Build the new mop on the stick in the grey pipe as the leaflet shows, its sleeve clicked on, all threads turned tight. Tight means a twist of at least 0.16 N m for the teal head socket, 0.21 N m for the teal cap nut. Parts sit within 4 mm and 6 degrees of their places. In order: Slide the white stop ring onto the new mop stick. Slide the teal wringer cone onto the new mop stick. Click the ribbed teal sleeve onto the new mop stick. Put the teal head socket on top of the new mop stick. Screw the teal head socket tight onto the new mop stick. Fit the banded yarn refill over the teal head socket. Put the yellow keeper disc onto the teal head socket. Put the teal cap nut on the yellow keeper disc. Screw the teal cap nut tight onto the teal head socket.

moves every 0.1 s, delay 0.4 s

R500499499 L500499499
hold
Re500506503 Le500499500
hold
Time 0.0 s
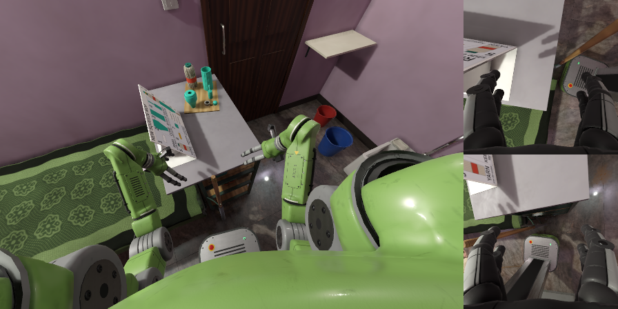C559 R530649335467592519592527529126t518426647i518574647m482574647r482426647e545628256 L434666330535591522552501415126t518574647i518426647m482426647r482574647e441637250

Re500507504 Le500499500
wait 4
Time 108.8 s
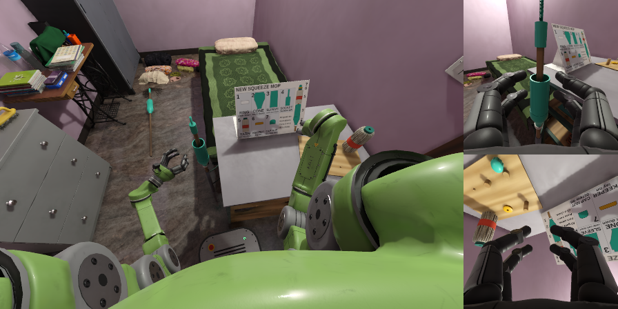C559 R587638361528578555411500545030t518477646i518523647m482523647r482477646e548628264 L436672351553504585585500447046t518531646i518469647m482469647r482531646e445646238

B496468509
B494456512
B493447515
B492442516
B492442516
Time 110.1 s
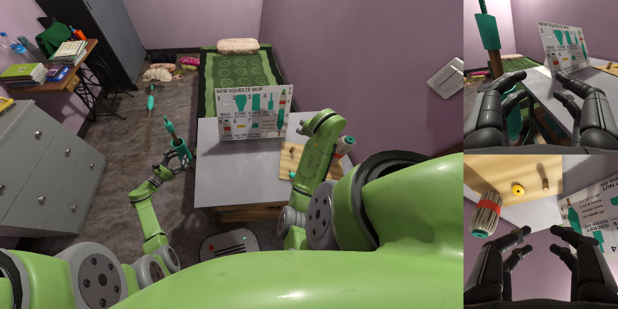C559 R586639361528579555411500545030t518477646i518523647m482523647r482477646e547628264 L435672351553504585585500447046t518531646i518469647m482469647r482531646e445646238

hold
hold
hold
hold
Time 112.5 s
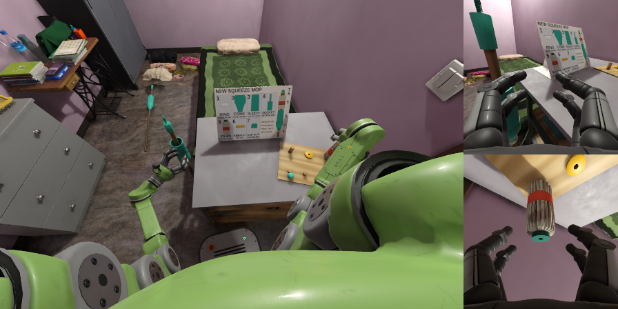C559 R631648353545579542432500573089t518447647i518552647m482553647r482447647e558629272 L436672351553504585585500447046t518531646i518469647m482469647r482531646e445646238

R499498499
hold
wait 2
R504507502
R509514506
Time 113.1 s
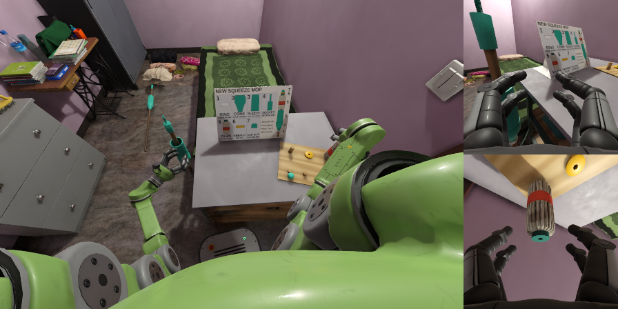C559 R631648353545579542432500573089t518447647i518552647m482553647r482447647e558629272 L436672351553504585585500447046t518531646i518469647m482469647r482531646e445646238

R511519508
R511519509
R511518509
R510516508t500503500i500498500m500498500r500502500
R508514506t500506500i500496500m500496500r500505500
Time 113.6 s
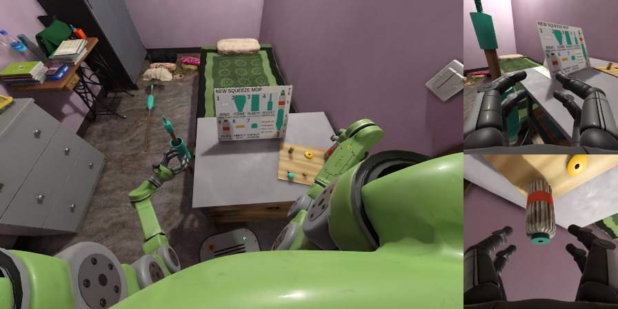C559 R633651354545579542432500573089t518447647i518552647m482553647r482447647e559630273 L436672351553504585585500447046t518531646i518469647m482469647r482531646e445646238

R507512505t500505500
R504506503t500503500i500496500m500496500r500505500
Ri500496500m500496500r500505500
Rt500501500i500496500m500496500r500505500
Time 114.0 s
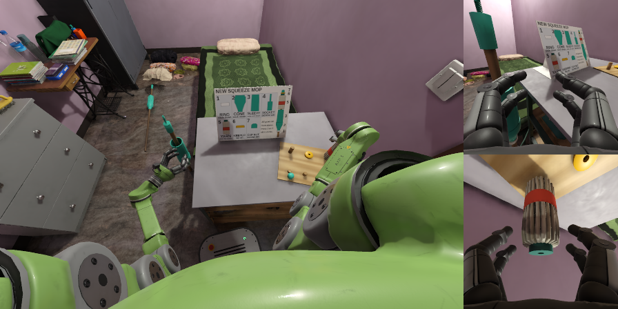C559 R637658358545579542432500573089t518447647i518552647m482553647r482447647e561631275 L436672351553504585585500447046t518531646i518469647m482469647r482531646e445646238

R499499499t500502500i500496500m500496500r500505500
Rt500503500i500495500m500495500r500505500
Rt500503500i500495500r500505500
Rt500504500i500495500m500495500r500505500
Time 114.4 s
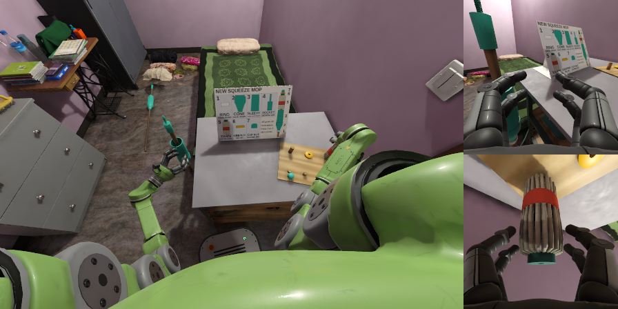C559 R639662360545579542432500573079t518452647i518548647m482548647r482453647e562631276 L436672351553504585585500447046t518531646i518469647m482469647r482531646e445646237

Rt500505500i500495500m500495500r500505500
Rt500505500i500500499m500495500r500501500
Rt500505500i500501500m500500499
Rt500503500i500495500m500496500r500505500
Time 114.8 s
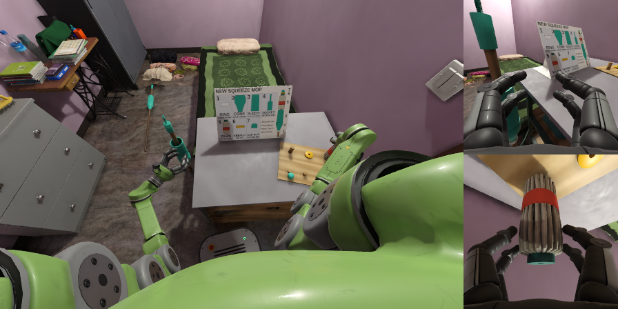C559 R639662360545579542432500573071t518455647i518542647m482543647r482459647e562631276 L436672351553504585585500447046t518531646i518469647m482469647r482531646e445646238

Rt500507499i500485498m500487498r500514498
R500496499t500513498i500477496m500478496r500521496
R500485499t500514498i500477496m500477496r500522496
R500469499500500499500m500479496
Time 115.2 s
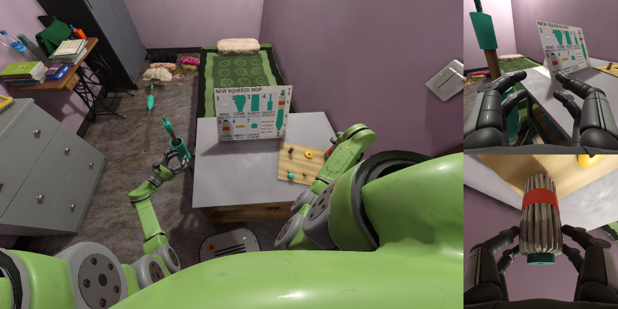C559 R639662360545579542432500573066t518459647i518542646m482541647r482460647e562631276 L436672351553504585585500447046t518531646i518469647m482469647r482531646e445646238

R499454499r500521496
R499444499
R499438499e511476512 Le500500499
R499438499
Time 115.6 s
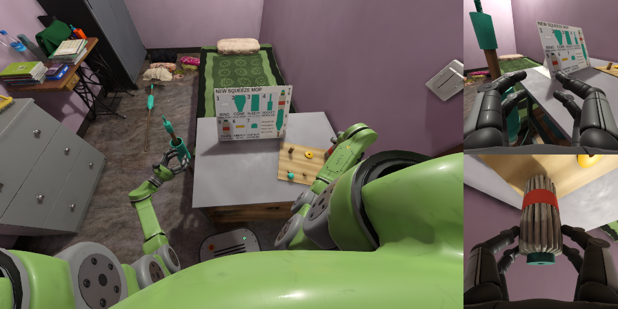C559 R639660360545579542432500573063t518460647i518539646m482539646r482462647e563630277 L436672351553504585585500447046t518531646i518469647m482469647r482531646e445646237

R499438499
R497440499500499500500
R484446500500497500500
R467457501500494500500
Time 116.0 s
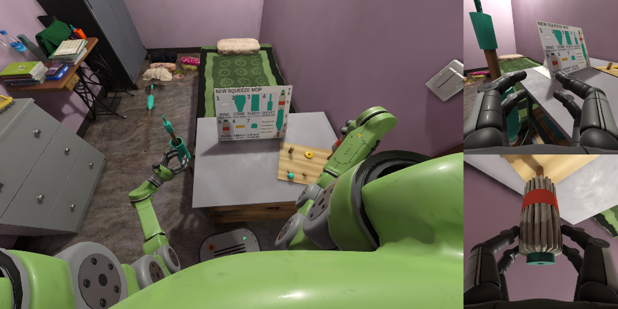C559 R639639360546578542432500573063t518460647i518539646m482539646r482462647e566624280 L436672351553504585585500447046t518531646i518469647m482469647r482531646e445646237

R449471502500490500500
R438482503500488500500
R433489504500487501500
R433491504500487501500e476498489 Le501500500
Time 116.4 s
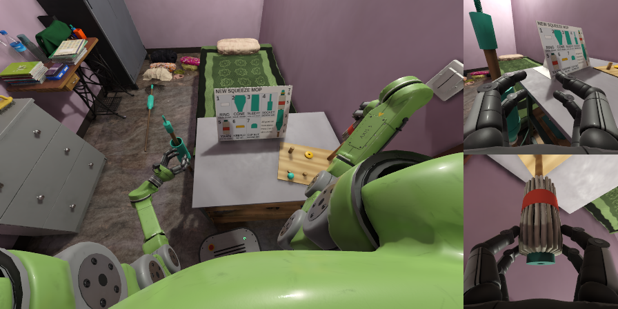C559 R637616360545578543430500572063t518460647i518539646m482539646r482462647e569613286 L436672351553504585585500447046t518531646i518469647m482469647r482531646e445646237

R434491504499486501500
R434491504499486500500e480499494
R433491505500486500500e482501497
R433491505500486501500e483502501 Le500500500
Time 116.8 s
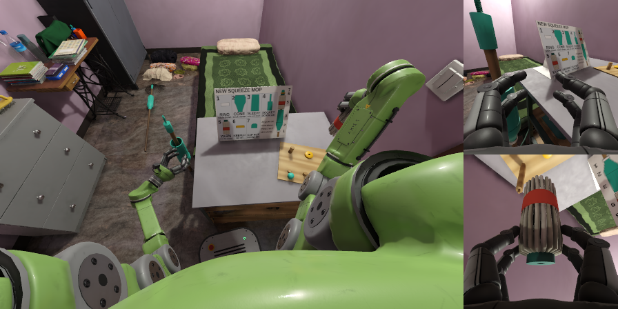C559 R614607362538578549420500561063t518460647i518539646m482539646r482462647e562612284 L436672351553504585585500447046t518531646i518469647m482469647r482531646e445646237

R433490504500486501500e484499502
R433491504500487501500e483498503
R433491504500487500500e483496504
R434490504500486500500e483495507
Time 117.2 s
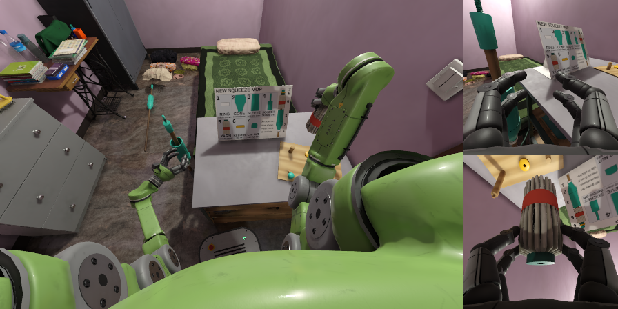C559 R587603364528578555411501545063t518460647i518539646m482539646r482462647e553611281 L436671351553504585585500447046t518531646i518469647m482469647r482531646e445646237

R434490504500486501500e482495509
R435491504500486501500
R435491505500486501500
R435490505500486500500
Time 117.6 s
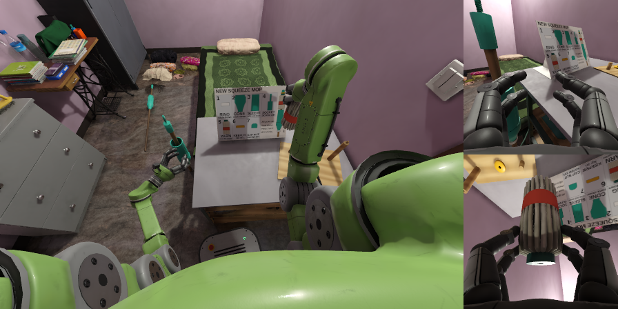C559 R559599367518578559404501528063t518460647i518539646m482539646r482462647e546610282 L436672351553504585585500447046t518531646i518469647m482469647r482531646e445646237

R434490504500487501500
R434490504500487501500
R435490504500486501500
R435490505500486500500e475486512 Le500500500
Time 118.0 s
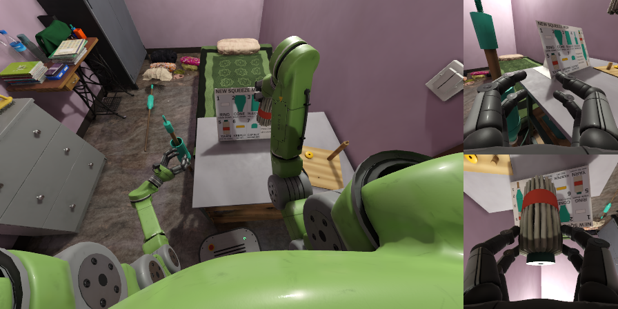C559 R532595369506579562400501509063t518460647i518539646m482538646r482462647e538608285 L436672351553504585585500447046t518531646i518469647m482469647r482531646e446646237

R435491505500486501500e474486512
R434493505500487501500e472489513
R435496505501487501500e471492513
R434499505501486501500
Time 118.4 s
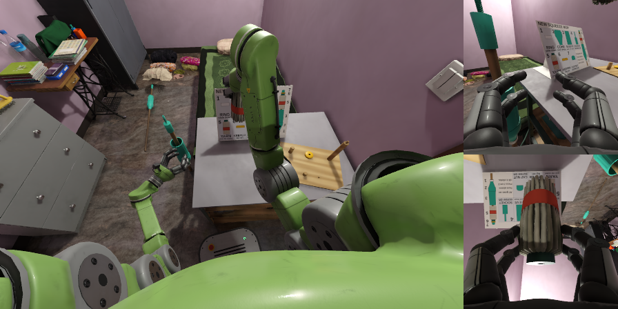C559 R505592371495579561400501491063t518460647i518539646m482539646r482462647e528603291 L436672351553504585585500447046t518531646i518469647m482469647r482531646e446646237

R435503505501486501500
R435505505500486501500
R436507505500486501500
R436507505501486501500
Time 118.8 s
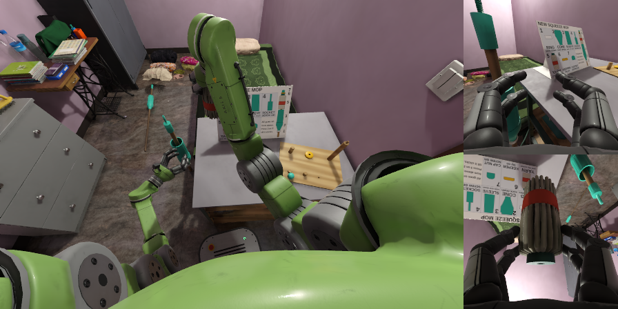C559 R478589374484579559404501473063t518460647i518539646m482539646r482462647e517597295 L436672350553504585585500447046t518531646i518469647m482469647r482531646e446646237

R438508506501487501500
R442508505501488501500
R454506504501490502500
R468504503501493502500
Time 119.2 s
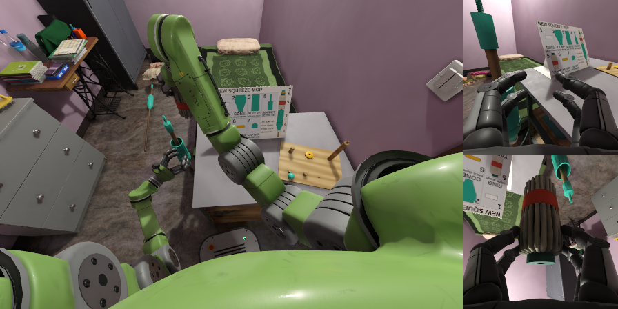C559 R451591376473580554411501455063t518460647i518539646m482539646r482462647e505594300 L436672350553504585585500447046t518531646i518469647m482469647r482531646e446646237

R485501502
R496500500
R502499500500499501500
hold
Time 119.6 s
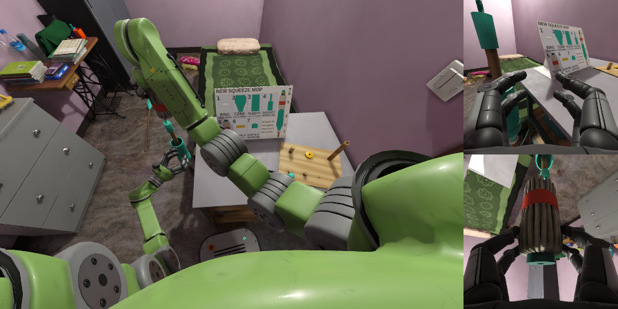C559 R427594378465580549419501441063t518460647i518539646m482538646r482462647e495589303 L436672350553504585585499447046t518531646i518469647m482469647r482531646e446646237

hold
hold
hold
R503499499
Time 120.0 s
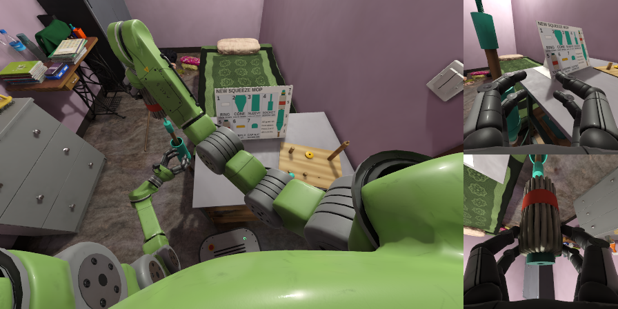C559 R422595378462579548421500438063t518460647i518539646m482538646r482462647e493588304 L436672350553504585585500447046t518531646i518469647m482469647r482531646e446646237

R504499499
hold
hold
hold
R501511500500500499500
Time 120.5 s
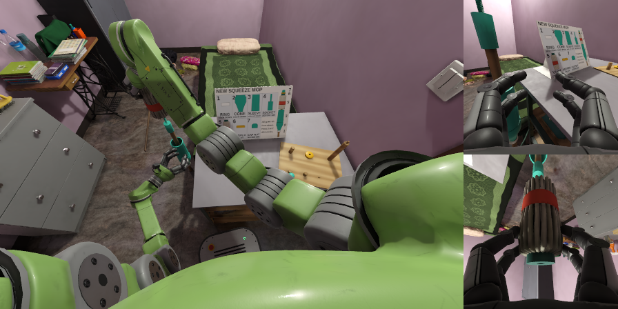C559 R422595378462579548422500438063t518460647i518539646m482538646r482462647e493588304 L436672350553504585585499447046t518531646i518469647m482469647r482531646e446646237

R501525501499500498500
R501537501
R502540501499500499500
R502543499
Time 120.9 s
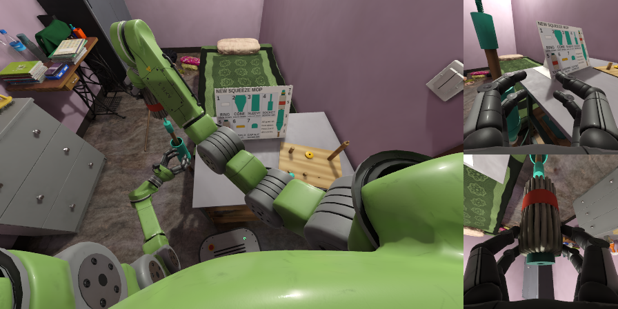C559 R423595379462579548422500438063t518460647i518539646m482538646r482462647e493588304 L436672350553504585585500447046t518531646i518469647m482469647r482531646e446646237

R502543499
R502544498
R502542499
R502540499
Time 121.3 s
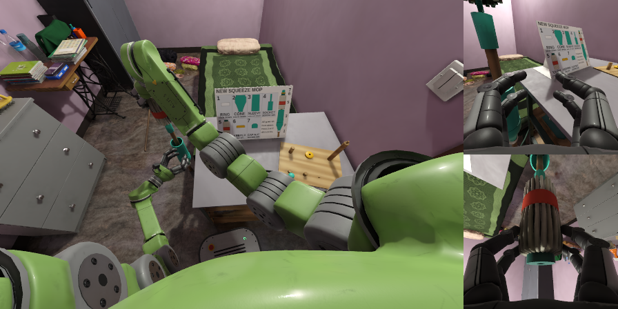C559 R422609379464581547422501438063t518460647i518539646m482538646r482462647e495594303 L436672350553504585585500447046t518531646i518469647m482469647r482531646e446646237

R501535499
R502527499
R502519499
R502515499
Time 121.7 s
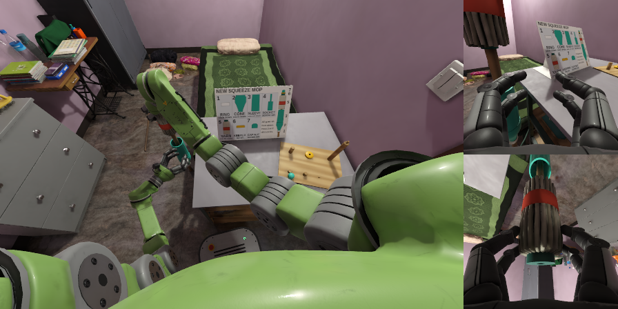C559 R423627379464581546422501438063t518460647i518539646m482538646r482462647e497604301 L436672350553504585585500447046t518531646i518469647m482469647r482531646e446646237

R502515499
R501513499
R501513499
R501512499
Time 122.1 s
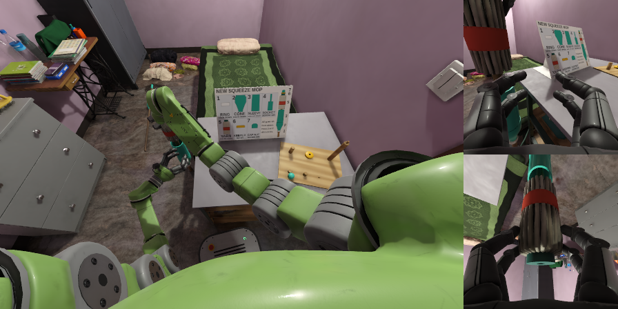C559 R423639379464581547422501438063t518460647i518539646m482538646r482462647e499610299 L436672350553504585585500447046t518531646i518469647m482469647r482531646e446646237

R502511499
R502506499
hold
Rt500514497i500479496m500480497
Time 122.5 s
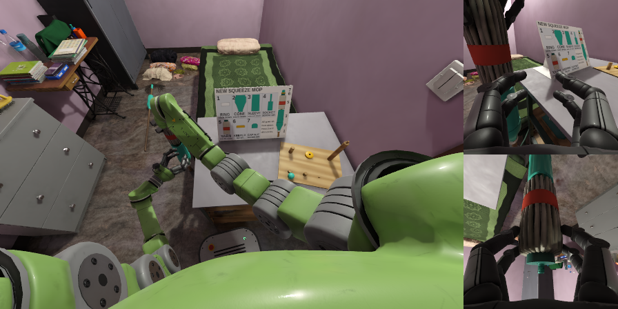C559 R423645379464581546422501438063t518460647i518539646m482538646r482462647e500612298 L436672350553504585585500447046t518531646i518469647m482469647r482531646e446646237

hold
Rt500511498i500484498m500485498r500516497
Rt500504500i500495500m500495500r500506500
Rt500499500i500501500m500501500r500499500
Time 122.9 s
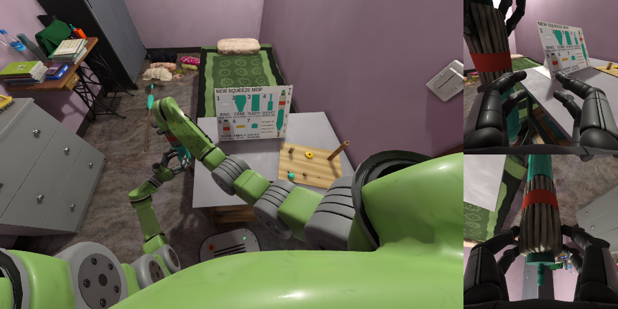C559 R423648380464581547422501438063t518460647i518539646m482538646r482462647e500613298 L436672350553504585585500447046t518531646i518469647m482469647r482531646e446646237

Rt500498500i500501500m500501500r500499500
Rt500498500i500501500m500501500r500498500
Rt500498500i500502500m500502500r500498500
Rt500495500i500506500m500506500r500493500
Rt500490500i500511500m500511500r500488500
Rr500490500
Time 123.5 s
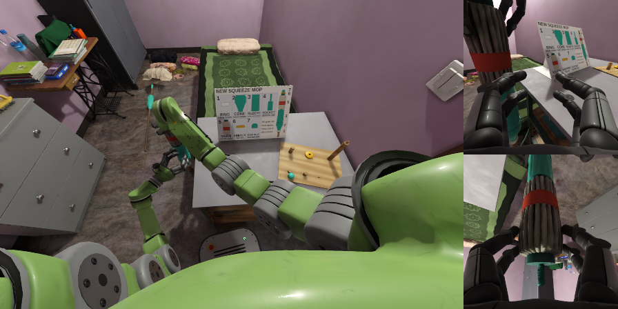C559 R423648380464581547422501438067t519458646i518541647m482541646r482460647e500613298 L436672350553504585585500447046t518531646i518469647m482469647r482531646e446646237

Rt500495500i500506500
hold
hold
hold
